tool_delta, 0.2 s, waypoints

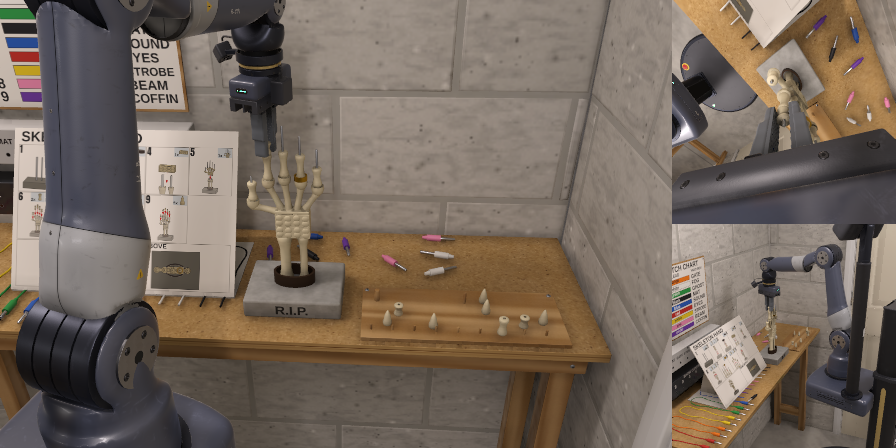R -115 379 906, 0 100 0, 40 0 92, 15. Base. Camera 674, 0 50 87, 100 1 0

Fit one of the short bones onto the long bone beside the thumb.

R500500502500500500486 B500500500
